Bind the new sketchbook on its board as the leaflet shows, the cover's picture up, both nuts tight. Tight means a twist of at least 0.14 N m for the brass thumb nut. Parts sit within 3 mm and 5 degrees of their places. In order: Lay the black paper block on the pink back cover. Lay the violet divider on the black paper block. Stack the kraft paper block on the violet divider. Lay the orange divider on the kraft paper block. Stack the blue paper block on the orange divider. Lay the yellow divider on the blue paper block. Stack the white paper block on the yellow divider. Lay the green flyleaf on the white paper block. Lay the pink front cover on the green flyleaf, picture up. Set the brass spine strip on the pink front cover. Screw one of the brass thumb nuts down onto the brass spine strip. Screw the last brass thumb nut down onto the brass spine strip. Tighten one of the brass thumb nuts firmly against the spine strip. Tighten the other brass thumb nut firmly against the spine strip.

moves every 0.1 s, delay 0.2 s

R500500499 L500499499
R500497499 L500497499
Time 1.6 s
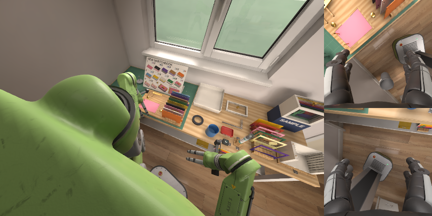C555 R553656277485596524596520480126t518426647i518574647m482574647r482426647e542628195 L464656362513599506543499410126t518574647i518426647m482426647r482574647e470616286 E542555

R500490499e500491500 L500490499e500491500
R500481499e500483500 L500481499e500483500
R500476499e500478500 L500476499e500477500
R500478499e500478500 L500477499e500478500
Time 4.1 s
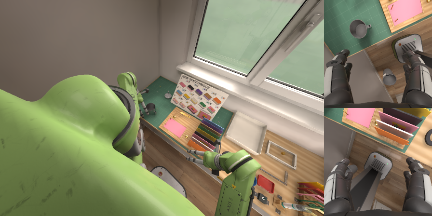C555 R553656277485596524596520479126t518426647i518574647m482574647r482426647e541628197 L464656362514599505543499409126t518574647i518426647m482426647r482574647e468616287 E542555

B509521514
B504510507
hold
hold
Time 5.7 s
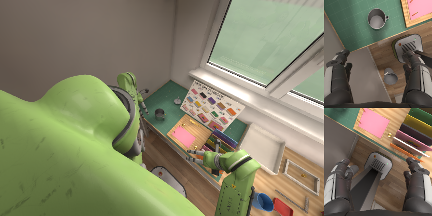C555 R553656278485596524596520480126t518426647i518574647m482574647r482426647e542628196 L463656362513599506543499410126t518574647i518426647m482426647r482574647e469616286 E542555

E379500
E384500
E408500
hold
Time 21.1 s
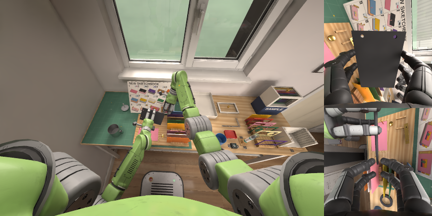C555 R512661357474592470506533594011t518486646i518514647m482514647r482487646e542611299 L477671351503548588531416545102t518559647i518441647m482441647r482559647e443638226 E502555

R546514512514497488500t500499500 L498519488472493497500
R544524513513497489500 L499520487471493497500
R540531513510498491500 L498521486471493497500
R534536511509499493500 L498521487470493497500
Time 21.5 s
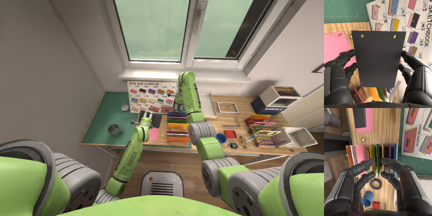C555 R532665363490599488506512599012t518486646i518514647m482514647r482486646e546618294 L474679347499575567523435573102t518559647i518441647m482441647r482559647e448637235 E502555

R525534508507499495500 L498521487470493497500
R515529503 L497520487471493498500
R506519501502500498500 L497521488473493498500
R501510499 L497522490476494498500
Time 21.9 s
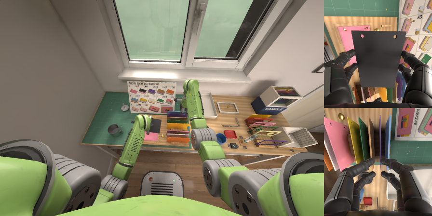C555 R544678367498600498505502600013t518485646i518514647m482514647r482486646e548624292 L473687342498593536515464592102t518559647i518441647m482441647r482559647e451636245 E502555

R499504499 L497523492482496498500
R500501499501500500500 L498523494490497499500
L499519497496499500500
L500512498
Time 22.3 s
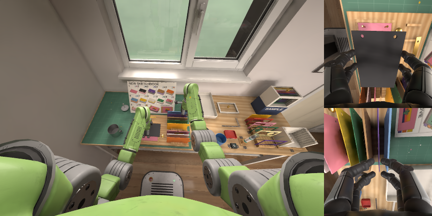C555 R545684367500600499506501600013t518485646i518514647m482514647r482486646e548626290 L472698336500600502506498600102t518559647i518441647m482441647r482559647e455634260 E502555

L500506499500500500500
hold
hold
hold
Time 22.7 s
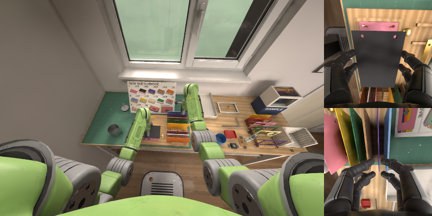C555 R545684368500600500506500600013t518485646i518514647m482514647r482486646e548626290 L472703336500600500506500600102t518559647i518441647m482441647r482559647e455635261 E502555

hold
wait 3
R500502499e500506501 L497499499e500506501
R500506499 L493500499
R499511499 L489502499500500499500
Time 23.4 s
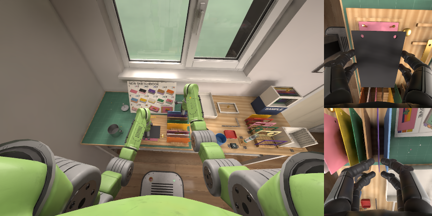C555 R545683368500600500506500600013t518485646i518514647m482514647r482486646e548626291 L471702336500600500505500600102t518559647i518441647m482441647r482559647e455635261 E502555

R499512500 L488502500
R500513499 L491505499499501499500
R500510499t500502500i500497500m500497500r500502500 L495506500
R500508499t500504500i500495500m500495500r500504500 L498508500
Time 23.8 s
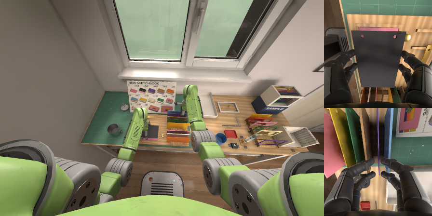C555 R545687368500600500506500600013t518485646i518514647m482514647r482486646e548627291 L468702336501600500506500600102t518559647i518441647m482441647r482559647e454635260 E502555

R500506499i500495500m500495500r500505500 L500510499
Rt500504500i500495500m500495500r500505500 L500513498
Rt500504500i500495500m500495500r500505500 L500516499
R500499499t500504500i500495500m500495500r500505500 L500515500
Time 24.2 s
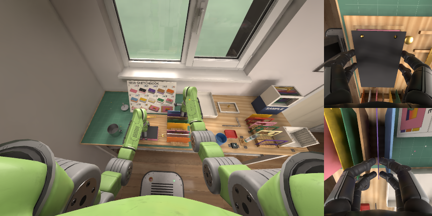C555 R545690368500600500506500600003t518490646i518509647m482509647r482490647e548627291 L467707336501600499506501600102t518559647i518441647m482441647r482559647e454636261 E502555

Rt500504501i500499500m500499500r500501500 L500512499t500498501i500506501m500506501r500493501
Rt500510495i500483491m500483491r500516492 L500507499t500499500i500502500m500502500r500498500
R500498498t500521487i500468478m500468478r500532479 Lt500501500i500499500m500499500r500501500
R500492499t500528480i500458466m500458467r500541468 L500498499t500501500i500498500m500498500r500501500
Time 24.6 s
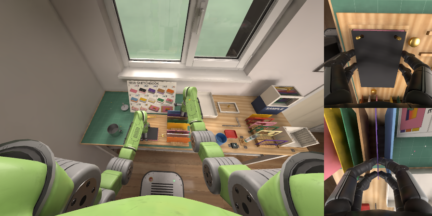C555 R545690368500600500506500600000t518493647i518507647m482507647r482493647e548627291 L467713336501600499506501600103t518560647i518441647m482441647r482560647e454637262 E502555

R500484499i500459468m500460469 L500493498501500500500t500502500i500498500m500498500r500502500
R498474499 L500485497502500501500t500502500i500498500m500498500r500502500
R496465498r500539470 L499478496505501501500t500504500i500496500m500496500r500503500
R492454499 L499473492509502501500
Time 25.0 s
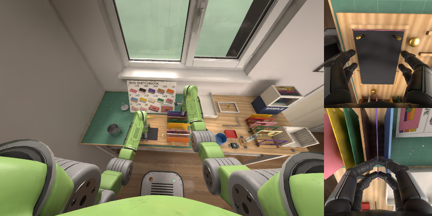C555 R545685368500600500506500600000t518494645i518505646m482505646r482494645e548626290 L467710336501600500506500600108t518562647i518439647m482439647r482562647e454637260 E502555

R488449498 L497471489514503501500r500502500
R482453493497500502500 L497470487517504502500
R476462486494501504500 L497471485519505502500
R469476477491501507500e493479500 L497471485519505502500e494500470
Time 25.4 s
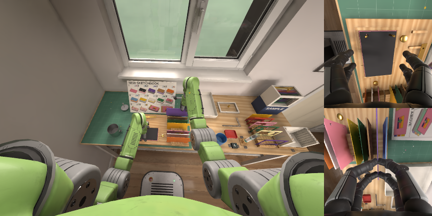C555 R540666367499600500506500600000t518494645i518505646m482505646r482494645e546621292 L466699333499598518510482598114t518565647i518435647m482436647r482565647e452636246 E502555

R463488471489501509500 L497472486519504502500
R463497473488502509500 L499472487521504502500
R466500480488502509500 L501474488521505502500
R470502488489502508500 L507474495520505502500
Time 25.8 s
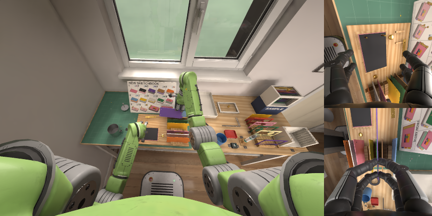C555 R526660357488598487507514599000t518494645i518505646m482505646r482494645e544616291 L465687329498590544517457589114t518565647i518435647m482436647r482565647e447636227 E502555

R473503493490501507500 L512476500520505502500
R474504496491501507500 L517477504520505502500
R475504498492501507500 L519478506520505502500e478493493
R475504497492502507500 L521478507520505502500
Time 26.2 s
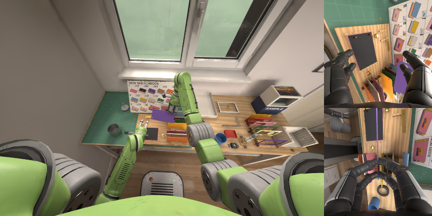C555 R516661354480595475507527596000t518494645i518505646m482505646r482494645e542614294 L468678329499577564524438575114t518565647i518435647m482436647r482565647e441634218 E502555

R476503497493502507500 L520479507520505502500
R480502496494501506500 L519481508519504502500
R485501497495501505500 L518484512517504501500
R492501498 L514493519513503501500
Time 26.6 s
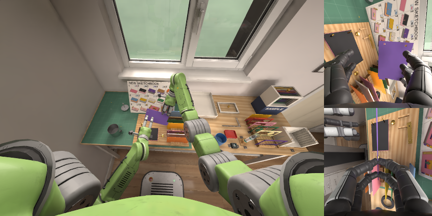C555 R504663352470588464505539592000t518494645i518505646m482505646r482494645e539614300 L477668333502554584531419550114t518565647i518435647m482436647r482565647e431633217 E502555

R497500499 L510502526508502501500
R500500499500500501500 L505507525504501500500
L503507519
L501504509
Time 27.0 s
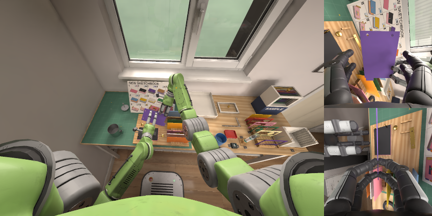C555 R502663352468586462505542591000t518494645i518505646m482505646r482494645e538614301 L481667341504543590533414539114t518565647i518435647m482436647r482565647e434636221 E502555

hold
hold
hold
hold
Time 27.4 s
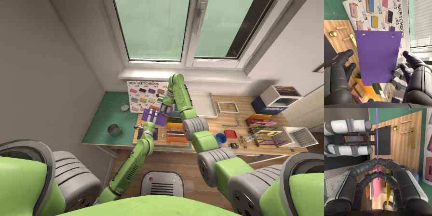C555 R502663352467586461505542591000t518494645i518505646m482505646r482494645e538614301 L481668345505542591533414538114t518565647i518435647m482436647r482565647e437638223 E502555

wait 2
L501501501
L501502504499500500500
L501502506
L501502507499500500500t500497500i500502500m500502500r500497500
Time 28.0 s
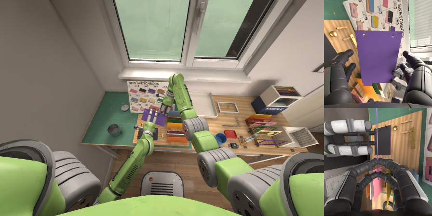C555 R502663352467586461505542591000t518494645i518505646m482505646r482494645e538614301 L482669346505542591533414539114t518565647i518435647m482436647r482565647e438638224 E502555

L501501506499500500500t500495500i500505500m500504500r500495500
L500501503m500504500r500495500
Lt500497500i500504500m500504500r500495500
L500500499t500498499i500505500m500504500r500495500
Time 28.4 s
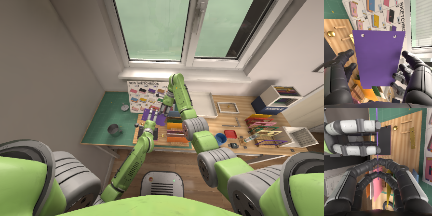C555 R502663352467586461505542591000t518494645i518505646m482505646r482494645e538614301 L482670349505544590533414540107t518561647i518439647m482438647r482561647e440639226 E502555

Lt500500499i500500499m500504500r500500501
Lt500499500i500504501m500504501r500495501
Lt500496501i500508501m500507501r500490501
hold
Lt500496501i500507501
hold
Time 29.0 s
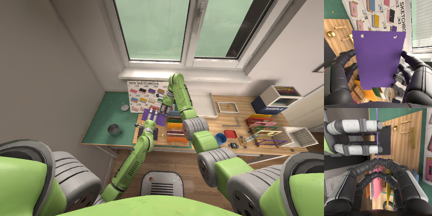C555 R502663352467586461505542591000t518494645i518506646m482506646r482494646e538614301 L482670349505544590533414540103t518560647i518441647m482441647r482559646e440639226 E502555

hold
Rt500514492i500477487m500478488r500522488
Rt500499500i500499500m500499500r500501500 Lm500507501
Ri500501500m500501500r500499500
Rt500499500i500501500m500501500r500499500
Rt500499499i500501499m500501499r500499499 L501499499
Rt500498499i500502499m500502499r500499499
Rt500494500i500506500m500507500r500495500
Rt500495501r500494500
Rm500504501r500496501
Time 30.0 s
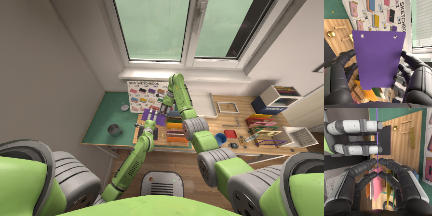C555 R502663352467586461505542591005t518489645i518510646m482510646r482490646e538614301 L482670349505544590533414540103t518560647i518441647m482441647r482559646e440639226 E502555

Rt500499501
R501497499 L500499499
R504493501 L498499500
R511491504502500498500 L494499502499500500500
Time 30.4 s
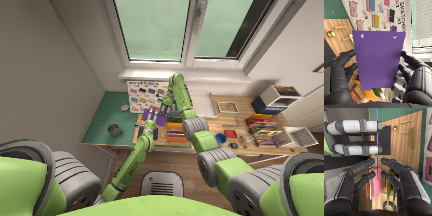C555 R502663352467586461505542591012t518486646i518514647m482514647r482486647e538614301 L482670349505544590533415540103t518560647i518441647m482441647r482559646e440639226 E502555

R521490506506499495500e506487497 L488499505498499500500e503501500
R532493506510498492500 L484501504494498500500
R541497505513498490500 L484505501488497499500
R547503504514498489500 L489512496481495498500
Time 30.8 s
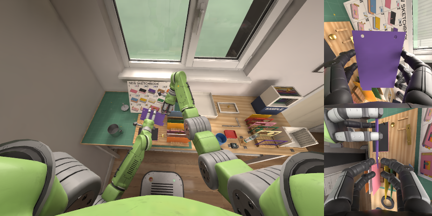C555 R510661355473591468506535594012t518486647i518514647m482514647r482486647e540611299 L477671350504547588532416544103t518560647i518441647m482441647r482559646e442639225 E502555

R548507504515497488500 L494516491476494498500
R547515505514497488500 L497519488473493498500
R545524506512498489500 L498520487471493497500
R540532506510498491500 L498521488471493497500
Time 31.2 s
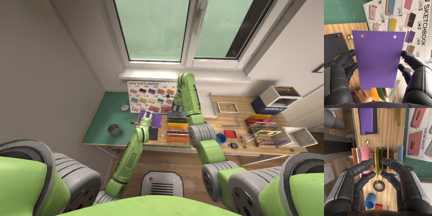C555 R527663357486598484506517598012t518486647i518514647m482514647r482486647e544615293 L474677348500568573527430566103t518560647i518441647m482441647r482559646e445639229 E502555

R534536505509499493500 L498521488470492497500
R524535503507499494500 L498521488470492497500
R514529500 L498521487471493497500
R505519499 L497522488473493498500
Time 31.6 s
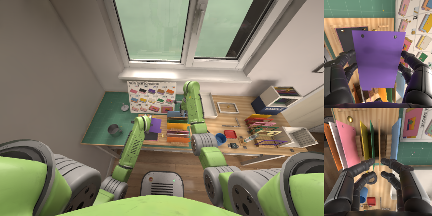C555 R542676360497600497506503600012t518486647i518514647m482514647r482486647e548625286 L473686342498592540516461591103t518560647i518441647m482441647r482559646e450638242 E502555

R501510499 L497522490477494498500
R500504499501500499500 L498523493483496499500
L498523495490498499500
L499518497
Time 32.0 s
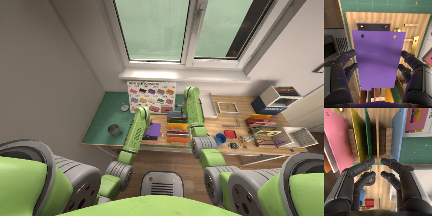C555 R545683360500600500505500600012t518486647i518514647m482514647r482486647e548629284 L472697337499600504507496600103t518560647i518441647m482441647r482559646e455636259 E502555

Re500501501 L500511498e500498503
L500505499
hold
hold
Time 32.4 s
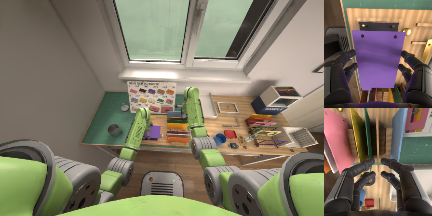C555 R545684360500600500505500600012t518486647i518514647m482514647r482486647e548630284 L472703336500600500506500600103t518560647i518441647m482441647r482559646e455636261 E502555

hold
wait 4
R500502499e500506502 L497500499e500506501
R500506500 L493501499500499500500
R500511500 L489503499
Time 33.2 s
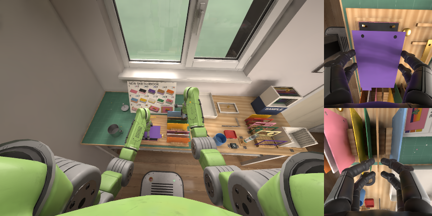C555 R545684360500600500505500600012t518486647i518514647m482514647r482486647e548630284 L472703336500600500506500600103t518560647i518441647m482441647r482559646e455637261 E502555

R500512501 L488503500501499501500
R500513499 L491506499
R500511499t500503500i500497500m500497500r500503500 L495507499
R500508499t500505500i500495500m500495500r500505500 L498508499
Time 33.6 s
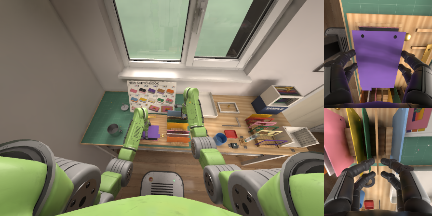C555 R545686361500600500505500600012t518486647i518514647m482514647r482486647e548630284 L468703336500600500505500600103t518560647i518441647m482441647r482559646e454636260 E502555

R500506499t500505500m500495500r500505500 L500510499
Rt500505500i500495500m500494500r500505500 L500513499
Rt500505500i500495500m500494500r500505500 L500516499t500498501i500506501m500505501r500493501
Rt500501499i500498499m500497499r500502499 L500515499t500499500i500502500m500502500r500498500
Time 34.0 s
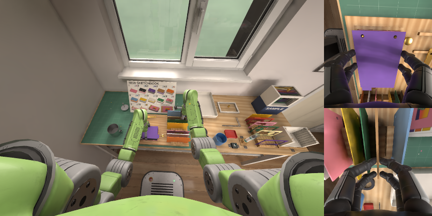C555 R545690361500600500505500600004t518490647i518510647m482510647r482490647e548631284 L467706336499600501504499600103t518560647i518441647m482441647r482559646e454637260 E502555

Rt500512493i500482490m500481489r500518490 L500512499t500501500i500499500m500499500r500501500
Rt500524485i500467478m500466477r500533478 Lt500501500i500499500m500499500r500501500
R500497499t500530480i500460469m500459468r500541468 Lt500502500i500498500m500498500r500502500
R500492499i500460470m500460469r500540469 L500497499t500502500i500497500m500498500r500502500
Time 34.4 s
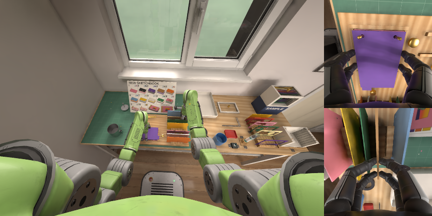C555 R545690361500600500505500600000t518492646i518508646m482507646r482492646e548631284 L467713336499600500504500600105t518561647i518440646m482440647r482561646e454638261 E502555

R500485499r500540470 L500493498501500500500t500504500i500495500m500496500r500504500
R498474499 L500484497503501500500t500503500
R495464499 L499477495505502500500i500498500
R492454499 L498472492510503501500m500499500
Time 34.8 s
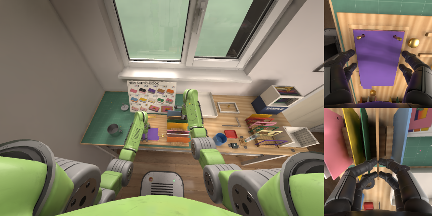C555 R545686361500600500505500600000t518493645i518507645m482507646r482493645e548630284 L467711336499600501505499600113t518565647i518436647m482437647r482564646e454638258 E502555

R488449498499500501500 L498471488514503502500
R482452495497500503500 L498470486517504502500
R474461491494501505500e493472509 L497470485519505502500e495500474
R466475486490502507500 L497471485520505502500
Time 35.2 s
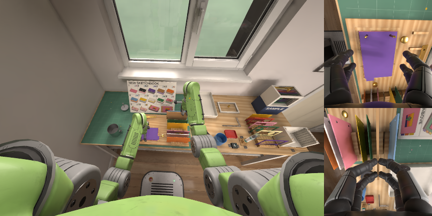C555 R541668360500600500505500600000t518493645i518507645m482507646r482493645e547624286 L466700333498599517509483598115t518565647i518435647m482435647r482565646e451638244 E502555

R461488483488502509500 L497472486521505502500
R461497485487502510500 L499473487520505502500
R466499490489502510500 L503472491520505502500
R471501495490501509500 L509474496520505502500
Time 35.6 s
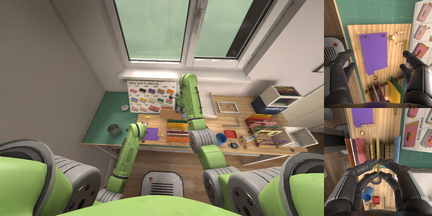C555 R529660356491599489507512599000t518493645i518507645m482507646r482493645e544618289 L465690329497592540515461591114t518565647i518435647m482435647r482565646e447638230 E502555

R474503497491501508500 L514476501520505502500
R475504499492501507500 L518477505520505502500
R475504499492502507500 L520478507520506502500
R476503498492502507500 L521477507521506502500
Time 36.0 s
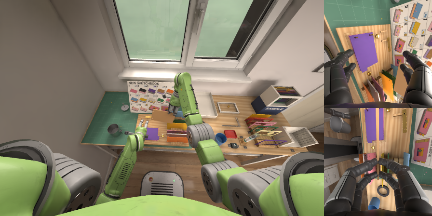C555 R515661353478594473506529596000t518493645i518507645m482507646r482493645e541614295 L469677329498575566524436573114t518565647i518435647m482435647r482565646e438634216 E502555

R478502498493502506500 L520478507520505502500
R482502498495501505500 L519482510518505502500
R487501499496501504500 L517487515516504501500
R494500499 L513497522511503501500
